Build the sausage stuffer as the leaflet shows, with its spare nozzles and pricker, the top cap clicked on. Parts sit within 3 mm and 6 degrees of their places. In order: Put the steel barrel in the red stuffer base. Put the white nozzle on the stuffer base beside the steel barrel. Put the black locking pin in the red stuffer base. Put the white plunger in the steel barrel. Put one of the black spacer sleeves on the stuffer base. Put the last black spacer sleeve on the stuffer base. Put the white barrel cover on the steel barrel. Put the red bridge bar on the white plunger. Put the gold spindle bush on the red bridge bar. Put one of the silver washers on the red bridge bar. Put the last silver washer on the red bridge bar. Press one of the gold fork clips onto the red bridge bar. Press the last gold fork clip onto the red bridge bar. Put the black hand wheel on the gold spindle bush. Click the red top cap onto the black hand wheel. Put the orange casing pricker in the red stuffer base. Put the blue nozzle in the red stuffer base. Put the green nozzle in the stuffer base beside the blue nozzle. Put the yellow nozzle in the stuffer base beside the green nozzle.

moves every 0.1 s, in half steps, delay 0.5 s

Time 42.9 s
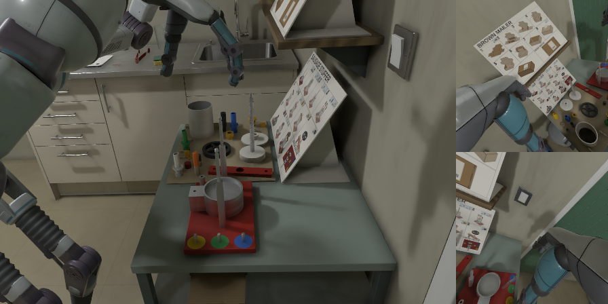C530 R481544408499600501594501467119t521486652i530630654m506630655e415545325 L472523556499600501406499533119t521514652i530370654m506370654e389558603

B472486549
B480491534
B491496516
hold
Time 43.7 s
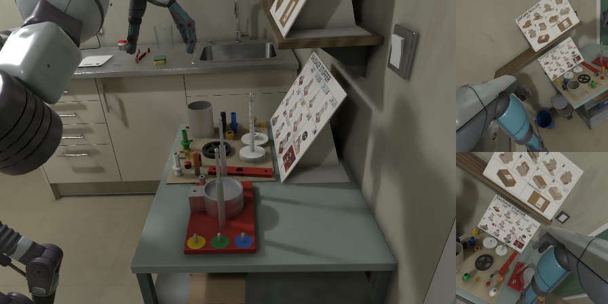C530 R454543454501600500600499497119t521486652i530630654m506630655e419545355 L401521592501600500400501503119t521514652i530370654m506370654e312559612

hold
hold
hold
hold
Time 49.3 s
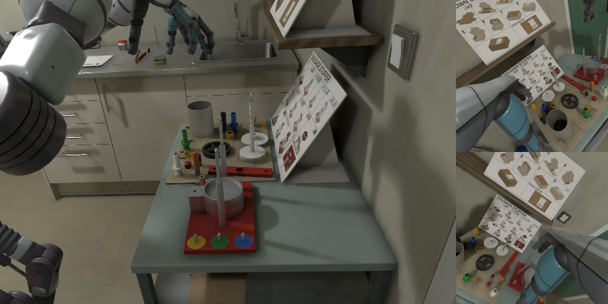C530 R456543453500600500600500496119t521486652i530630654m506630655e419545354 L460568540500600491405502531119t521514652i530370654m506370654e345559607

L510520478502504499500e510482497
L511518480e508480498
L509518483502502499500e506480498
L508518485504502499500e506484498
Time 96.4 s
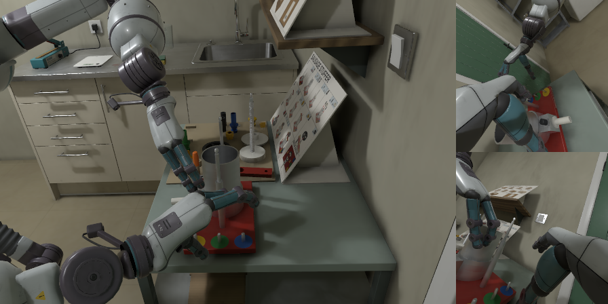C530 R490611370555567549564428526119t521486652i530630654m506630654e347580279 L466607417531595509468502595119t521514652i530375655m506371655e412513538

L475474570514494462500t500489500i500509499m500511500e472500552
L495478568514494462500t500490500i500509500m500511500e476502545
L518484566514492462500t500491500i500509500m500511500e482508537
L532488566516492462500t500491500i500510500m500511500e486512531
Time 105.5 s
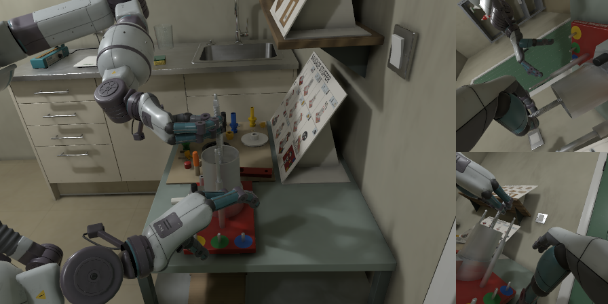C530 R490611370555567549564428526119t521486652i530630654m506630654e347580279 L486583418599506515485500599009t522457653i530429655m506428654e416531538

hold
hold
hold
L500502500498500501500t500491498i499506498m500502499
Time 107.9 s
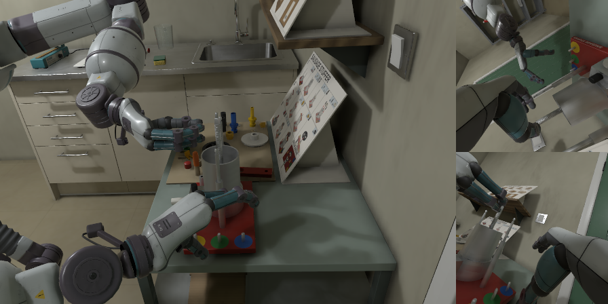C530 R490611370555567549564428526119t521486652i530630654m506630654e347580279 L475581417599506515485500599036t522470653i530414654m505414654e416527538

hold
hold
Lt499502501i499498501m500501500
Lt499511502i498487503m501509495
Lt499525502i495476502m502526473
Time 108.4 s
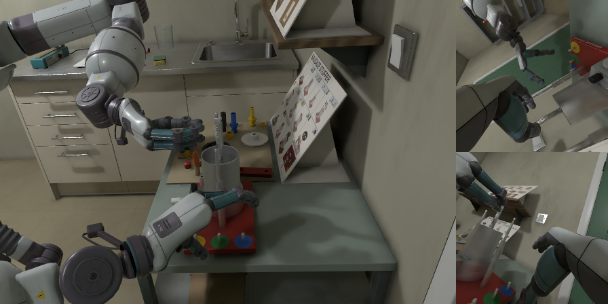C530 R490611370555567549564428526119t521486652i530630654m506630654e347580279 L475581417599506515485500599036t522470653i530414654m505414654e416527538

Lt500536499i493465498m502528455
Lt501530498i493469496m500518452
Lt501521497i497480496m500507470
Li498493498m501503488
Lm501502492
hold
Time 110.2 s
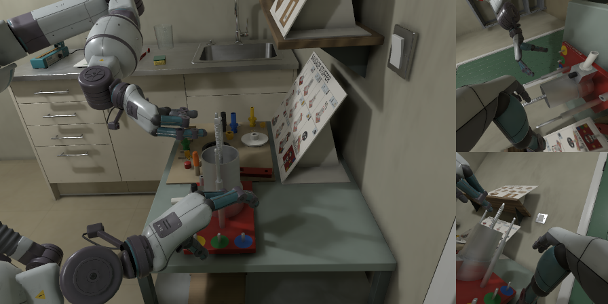C530 R490611370555567549564428526119t521486652i530630654m506630654e347580279 L472585437590533528470501595055t521494653i521390654m509446593e407524554

L511516580482480530500t500498500i500504500e455502551
L514518581482480530500t500498500
L516518581482480530500t500501500i500501500
L516518583481480529500t501493499i501507499m500500498
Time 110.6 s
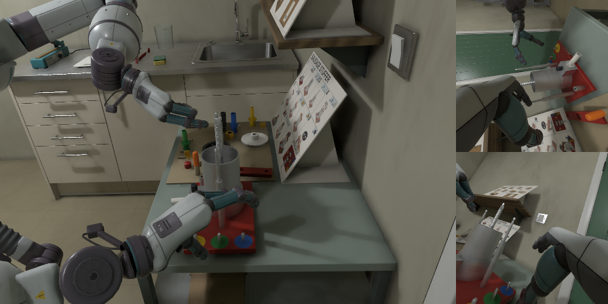C530 R490611370555567549564428526119t521486652i530630654m506630654e347580279 L471590454575555536457501590036t521481653i521403654m509446593e398522566

L518518582479480527500t500499500i500501500m500499500e456512542
L519520584479480527500t500496500i500503500e458514540
L519518584478480525500t500501501i500498501m500500501e457512538
L519520584476480526500e457516538
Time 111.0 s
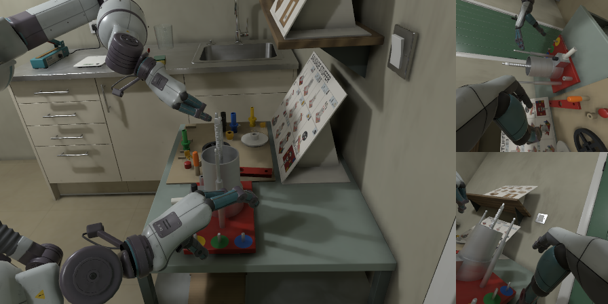C530 R490611370555567549564428526119t521486652i530630654m506630654e347580279 L472594470557574537445501583030t521478653i522408654m509446593e388524577

L520520586476480524500t500501500e462520532
L521522585476480524500e464526532
L521522585475480522500e465526529
L521522584473480521500e466524527
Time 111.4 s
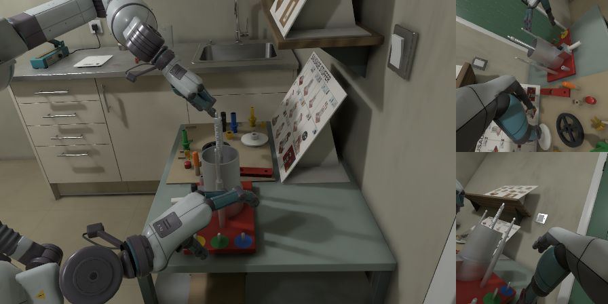C530 R490611370555567549564428526119t521486652i530630654m506630654e347580279 L475599487536588531433501575027t521475653i522410654m509445593e379527586

L519520584473480521500
L519522584472480519500
L519524584472480519500
L519524584472480517500
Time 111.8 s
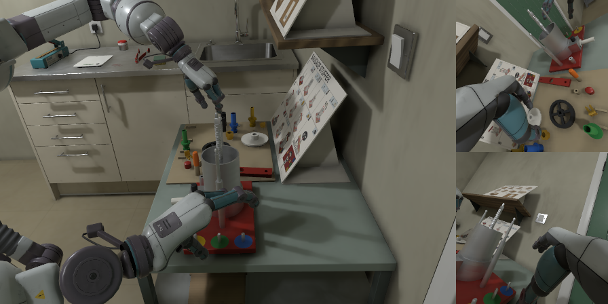C530 R490611370555567549564428527119t521486652i530630654m506630654e347580279 L478604504516597519424501564028t521476653i522409655m509446593e371531592

L519524584472480517500e479528515
L519524584471480515500e483526511
L517522578472482512500e486526508
L514524567474484510500e490524507
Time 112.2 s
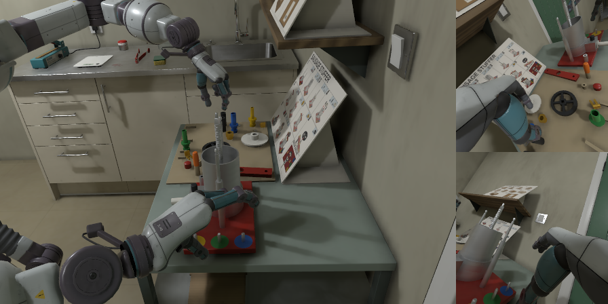C530 R490611370555567549564428526119t521486652i530630654m506630654e347580279 L481608520501600500415501553028t521476653i522409655m509446593e366537597

L509524545481488508500
L504528522
L501524502498498501500
hold
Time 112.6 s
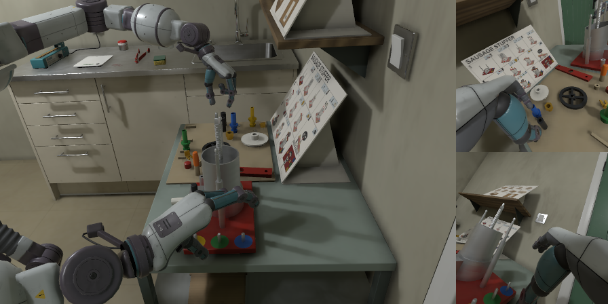C530 R490611370555567549564428527119t521486652i530630654m506630654e347580279 L485612536491597479408500540028t521476653i522409655m509446593e362543599

L499502498
hold
hold
hold
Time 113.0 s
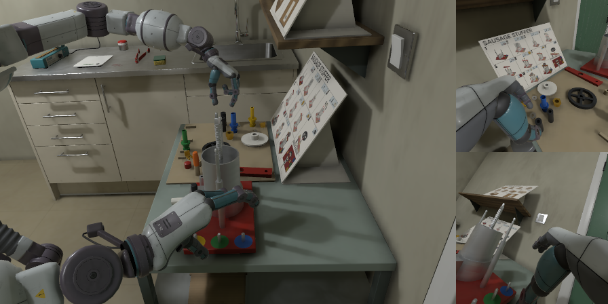C530 R490611370555567549564428527119t521486652i530630654m506630654e347580279 L486618544488594468406500534028t521476653i522409655m509446593e362546600

hold
hold
L500502500
hold
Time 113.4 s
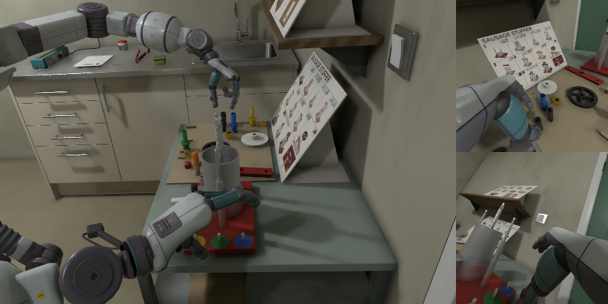C530 R490611370555567549564428527119t521486652i530630654m506630654e347580279 L486618543489594468406500534028t521476653i522409655m509446593e362547600

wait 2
L497526497t500496500i500504500
L495548491t500492500i501508500
L493552492t500489500i501511500
L498532494500498500500t500489500i501511500
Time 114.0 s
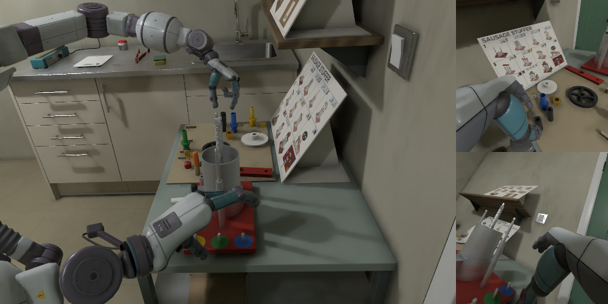C530 R490611370555567549564428527119t521486652i530630654m506630654e347580279 L486619543489594468406500534028t521476653i522409655m509446593e362547600

L499516498t500489500i501511500
Lt500490500i501506500
Lt500496500i501505500
Lt500498499i500505499
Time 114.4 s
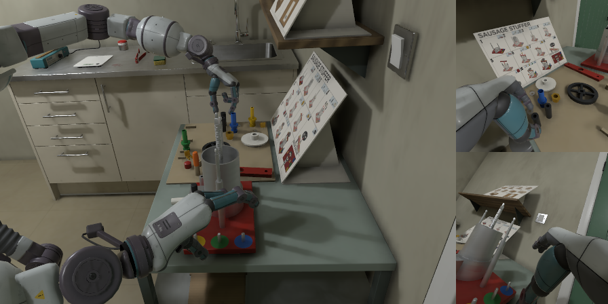C530 R490611370555567549564428526119t521486652i530630654m506630654e347580279 L486626542489594468406500534017t521469653i523416655m509446593e362549599

Lt501493497i502511496m500500497
Lt502486495i503516494m500501496
Lt502484495i503515495
Lt502483495i502515495m500500496
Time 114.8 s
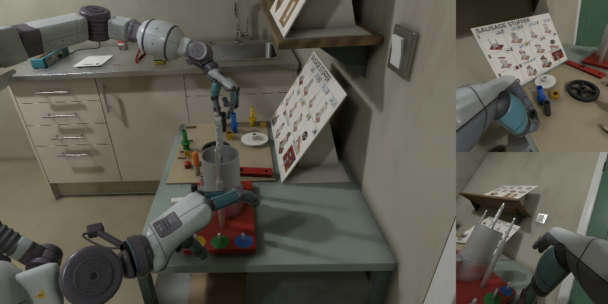C530 R490611370555567549564428526119t521486652i530630654m506630654e347579279 L485628542489594468406500533004t521460654i524424656m509446593e362550599

Lm500500496
Lt502484495m500500496
Lm500500496
hold
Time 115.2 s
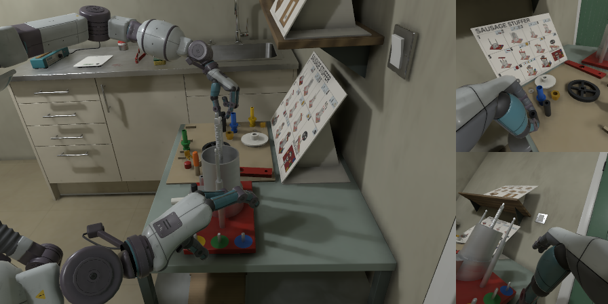C530 R490611370555567549564428526119t521486652i530630654m506630654e347580279 L485628542489594468406500533003t521460653i525427655m509447589e362550599

L500496500m500500496
L500478500
L500460500m500499497e494480502
L489448491
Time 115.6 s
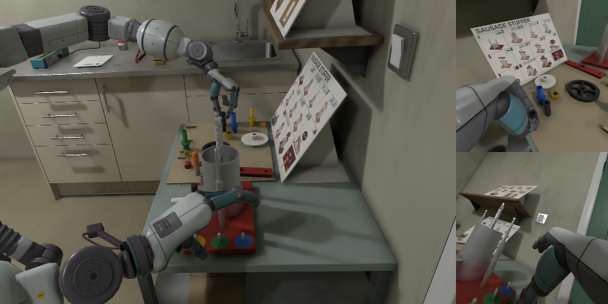C530 R490611370555567549564428526119t521486652i530630654m506630654e347580279 L485628542489594468406500533003t521459653i524426655m509446584e362550599

L477446478
L461442460501502502500m500499499
L455428447501502502500
L452424431501502504500
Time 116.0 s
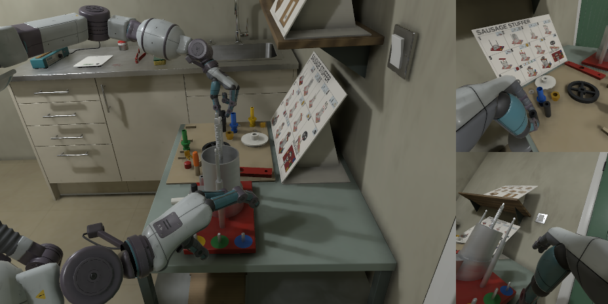C530 R490611370555567549564428527119t521486652i530630654m506630654e347579279 L485624542489594468406500533003t521459653i524426655m509446581e362548600

L456428423501502504500
Re499500498 L465432412e505470494
L474440407501504502500e516466489
L483446401e532464480
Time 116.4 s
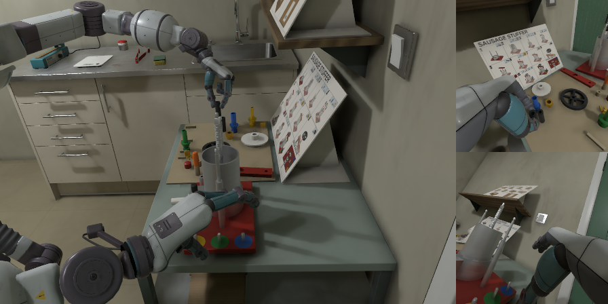C530 R490611370555567549564428527119t521486652i530630654m506630654e347579279 L479611535488594468406500534003t521459653i524426655m509445579e357544602

L488450397e539466476
L495452393e549464469
L497460392e550464466
L501462391499502502500e557464460
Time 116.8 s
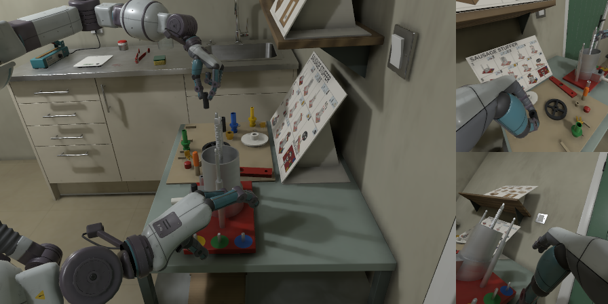C530 R490611370555567549564428526119t521486652i530630654m506630654e347579279 L471598518487594469406498535004t521459653i524426655m509444579e357538601

L503464393e558462456
L503464391500502500500e558460451
L501466391e557460447
L503462391e556458444
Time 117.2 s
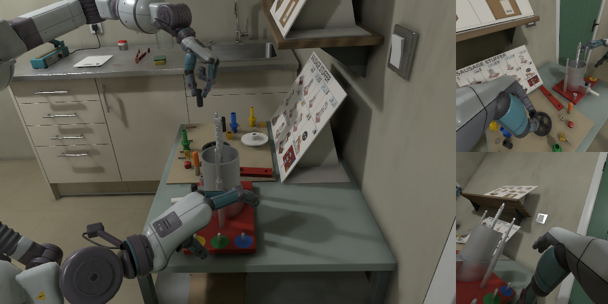C530 R490611370555567549564428526119t521486652i530630654m506630654e347579279 L469588496486594470407497536004t521459653i524426655m509444579e366531596

L503464391e555458440
L503466391t503484495e554460436
L503466391e551458433
L507468391e553462426
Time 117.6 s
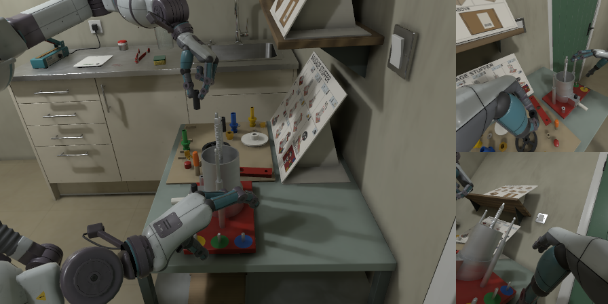C530 R490611370555567549564428526119t521486652i530630654m506630654e347579279 L470581474485594470407497537004t521459653i524426655m509444579e378523586

L511468390499500498500e552464422
L517472390e552468416
L524476391497500497500e549470412
L532482392
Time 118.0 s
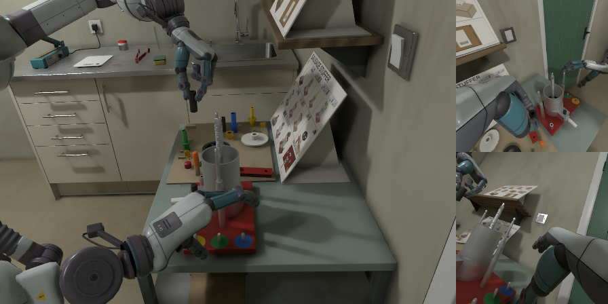C530 R490611370555567549564428527119t521486652i530630654m506630654e347580279 L471574452484594470407496537004t522459653i524426655m509444579e389514572

L537486395
L544492397e548494402
L548496402499498496500e542494402
L543502420e532498419
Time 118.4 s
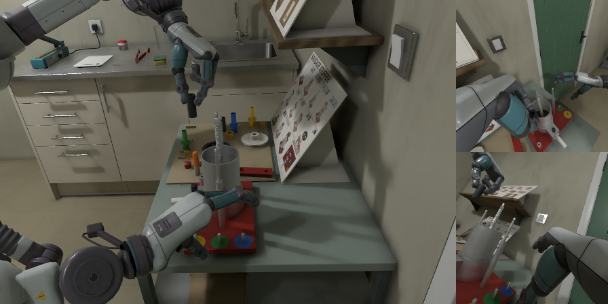C530 R490611370555567549564428527119t521486652i530630654m506630654e347580279 L474568429485594470407497537004t522459653i524426655m509444579e400507555

L531506443
L519516471
L508526491
L503522503
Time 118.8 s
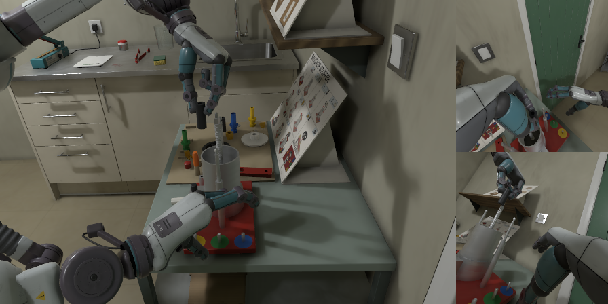C530 R490611370555567549564428527119t521486652i530630654m506630654e347580279 L483566408486594469407498537003t522459653i524426655m509444579e410506535

hold
hold
hold
hold
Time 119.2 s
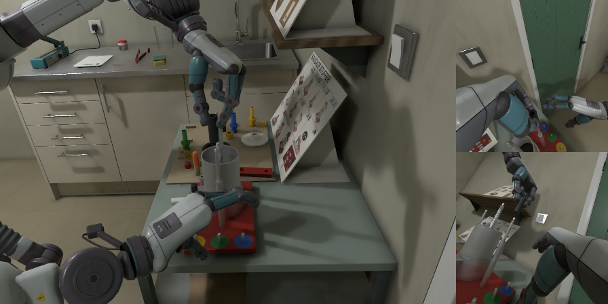C530 R490611370555567549564428526119t521486652i530630654m506630654e347580279 L488569400487594469407499536003t522459653i524426655m509444579e414508527

hold
hold
hold
L500508500
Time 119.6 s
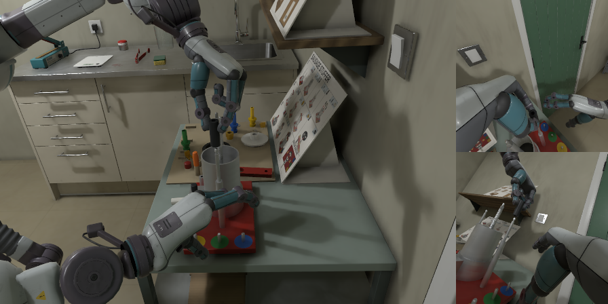C530 R490611370555567549564428526119t521486652i530630654m506630654e347579279 L488570400487594469407499536004t522459653i524426655m509444579e414508527

L502520499499500498500
L502532499e504508499
L502540499e504510499
L500552500e508518498
L500564500e510526499
L500566500e510524497
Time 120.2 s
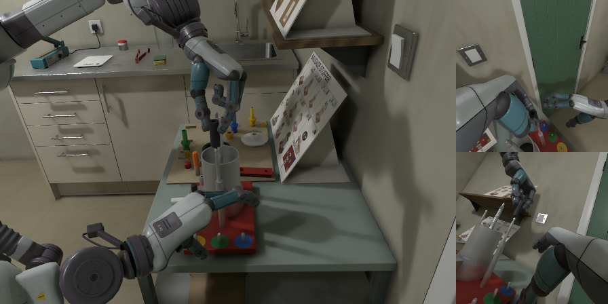C530 R490611370555567549564428526119t521486652i530630654m506630654e347579279 L488572400488594469407500536003t522459653i524426655m509444579e414509527

L500562500e510524497
L500548500e508520498
L500530500e505512496
Le502506499
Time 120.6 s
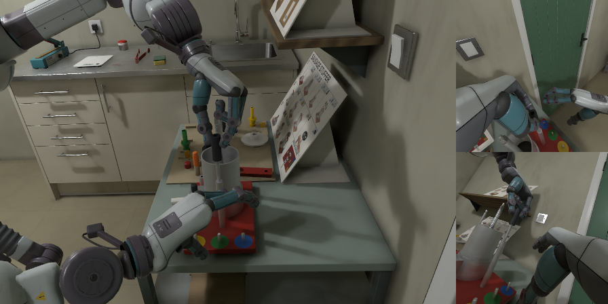C530 R490611370555567549564428526119t521486652i530630654m506630654e347579279 L488582400488594469407500536004t522459653i524426655m509444579e415512527

L500504500
hold
hold
L500502500t502488497i501512497
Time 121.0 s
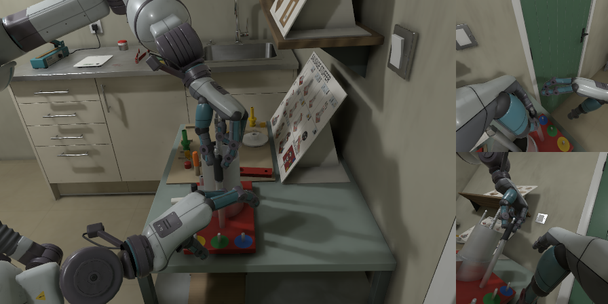C530 R490611370555567549564428527119t521486652i530630654m506630654e347579279 L488592400488594469407500536004t522459653i524426655m509444579e417516526

Lt501496499i501504499
Lt500501500i501500500
Li500499500
L502500499t500501500
L500494500i499499500
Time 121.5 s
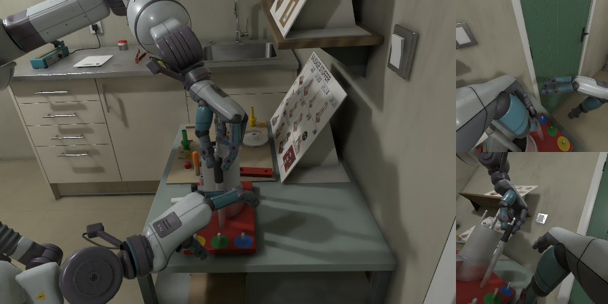C530 R490611370555567549564428526119t521486652i530630654m506630654e347580279 L488592400488594469407500536004t522459653i524426655m509444579e417517526

L502474506t500503500i500497500
L504450513t500507500i499492499m500501503e489478512
L502426527499492498500t500510500i499489499m500500505e479456519
L496414541499482498500t499511500i498488500m500503507e467442531
L489416562499476498500i499491500m500501509e459442546
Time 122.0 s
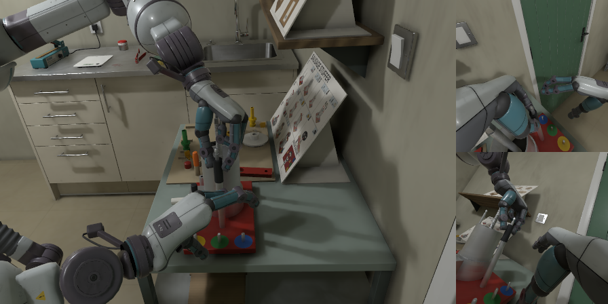C530 R490611370555567549564428526119t521486652i530630654m506630654e347580279 L488592400488594469407500536007t522462653i524424655m509444579e417517526

L489430581500476500500i499495500m500500508e455450557
L492454598500476500500t500502500m500499506e452466571
L493478609500478500500e452480577
L495504616501480502500e455498580
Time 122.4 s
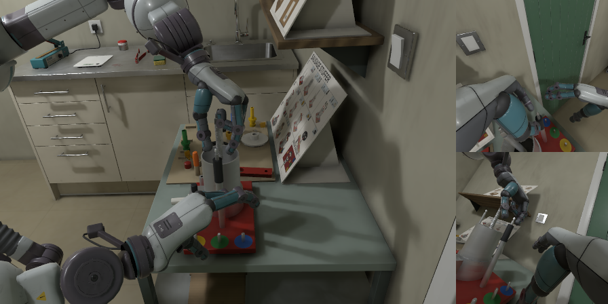C530 R490611370555567549564428526119t521486652i530630654m506630654e347579279 L488579405491594467405501531021t522471653i523413654m509446584e413509531

L495514616500480500500e455506580
L495524614500482500500e461532585
L494528612502484499500e463550586
L497534614502484501500e461546579
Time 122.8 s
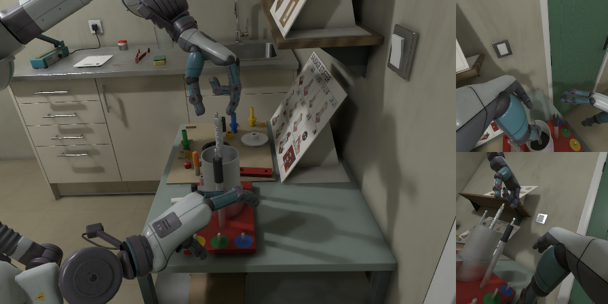C530 R490611370555567549564428526119t521486652i530630654m506630654e347580279 L486569424497594466401502514027t521475653i522408654m509446592e403502544

L497536614501484502500e455536572
L495534610500482500500e451528567
L493536611501482502500e450528563
L493536611501482502500e449528559
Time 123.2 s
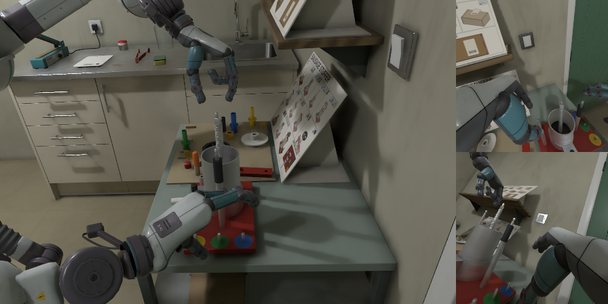C530 R490611370555567549564428526119t521486652i530630654m506630654e347579279 L485572447502594465400502501028t521475653i522408654m509446592e395507562

L493540611501482502500e449538559
L494544606500480500500e451560561
L495548608502480499500
L496554606502482501500
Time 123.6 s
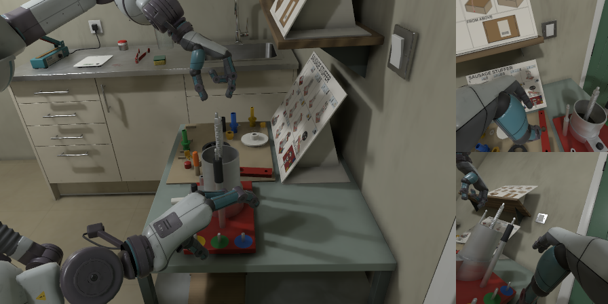C530 R490611370555567549564428526119t521486652i530630654m506630654e347579279 L484580470506594466401502489028t521475653i522408654m509446592e385514576

L497556601501484502500
L498560599501484502500e455536537
L500564598500484500500e457532532
L502566596500484500500e464532525
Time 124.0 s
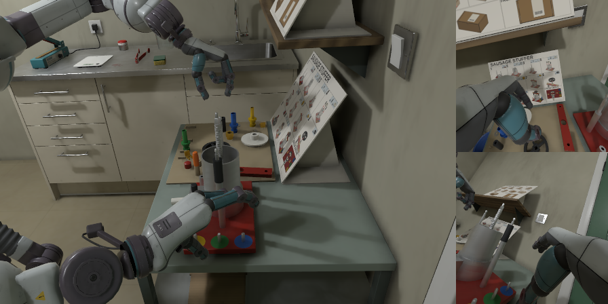C530 R490611370555567549564428526119t521486652i530630654m506630654e347580279 L483589493510594467403502475028t521475653i522408654m509446592e374525589

L501568594501484502500e467530522
L502562583501486502500
L501558566502490499500
L501548537502494499500
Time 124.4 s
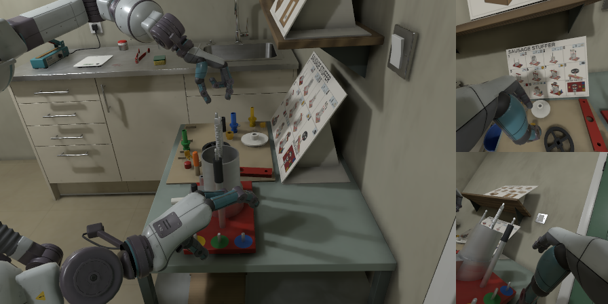C530 R490611370555567549564428526119t521486652i530630654m506630654e347580278 L483601513513594468407501464028t521475653i522408654m509446592e365533596

L502538514
L502520501
hold
hold
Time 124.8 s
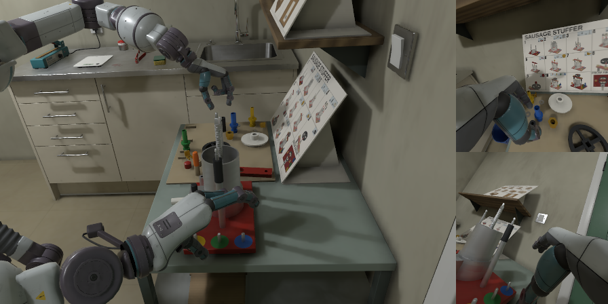C530 R490611370555567549564428527119t521486652i530630654m506630654e347580279 L483614530515594469410500456028t521475653i522408654m509446592e359539600

hold
hold
L501524496t500498500i500501500
L501546489t500494500i500505500e515506493
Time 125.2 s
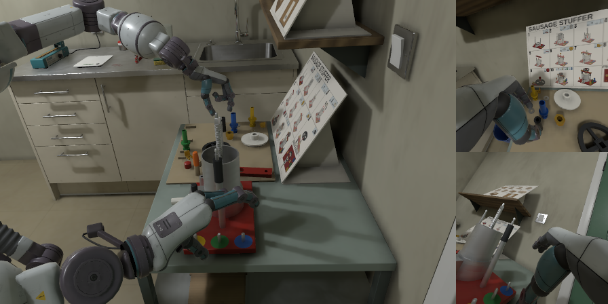C530 R490611370555567549564428526119t521486652i530630654m506630654e347580279 L483619532515594470411500455028t521475653i522408654m509446592e359541601

L502548491t500491500i501508500
L502530493t500489500i501510500
L501516498t500490500i501511500
Lt500490500i501511500
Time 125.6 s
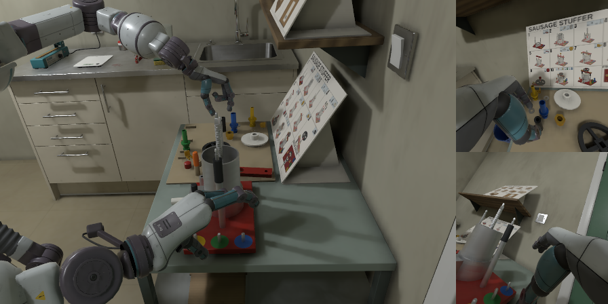C530 R490611370555567549564428526119t521486652i530630654m506630654e347580279 L483620532516594470411500455027t521475653i522408654m509446592e359541600

L500500500t500501500i500501500
Lt501495499i501506499m500500499
Lt501489497i502511497m500500496
Lt502483495i503516495
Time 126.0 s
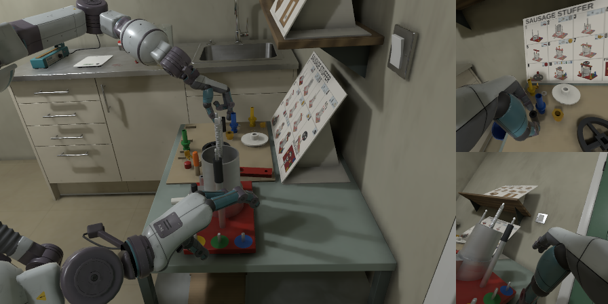C530 R490611370555567549564428526119t521486652i530630654m506630654e347580279 L484627530515594470411500455011t521464653i523419655m509446592e362542599

Lm500500496
Li502515495m500500496
Lm500500496
Lm500500496
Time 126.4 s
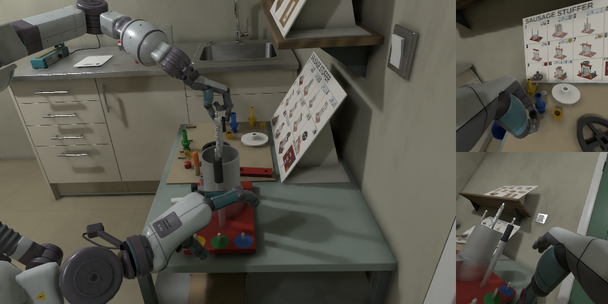C530 R490611370555567549564428526119t521486652i530630654m506630654e347580279 L484627530515594470411500455004t522460653i524425654m509446591e362542599

Lm500500496
hold
L500496500m500500496
L500478500
